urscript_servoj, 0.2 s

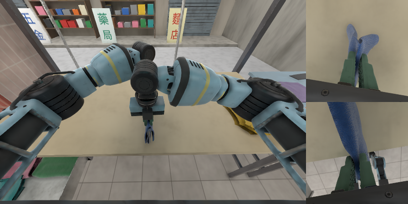R joints 112 10 -80 99 88 -100 85, 432 18 964, 0 -1 -100, 6 -100 1, 10. L joints 113 6 -78 59 83 -99 -125, 605 33 963, -2 -1 -100, 6 -100 1, 8. Torso joints 409. Base. Head 0 45. Camera 194 -1 1318, 71 0 -71, 0 -100 0
servoj([1.9617, 0.1812, -1.4045, 1.7348, 1.5310, -1.7392, 1.4828]) # right
rq_move(231) # right
servoj([1.9778, 0.1030, -1.3575, 1.0233, 1.4399, -1.7193, -2.1750]) # left
rq_move(237) # left
set_torso([0.409])
set_base([0.000, 0.000, 0.0000])
set_head([-0.0011, 0.7846])

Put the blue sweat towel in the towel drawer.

servoj([1.9660, 0.1831, -1.3940, 1.7299, 1.5362, -1.7406, 1.3542]) # right
rq_move(242) # right
servoj([1.9742, 0.1607, -1.3454, 1.0871, 1.4373, -1.7395, -2.0488]) # left
rq_move(245) # left
set_base([0.000, 0.000, 0.0001])
set_head([-0.0032, 0.7846])
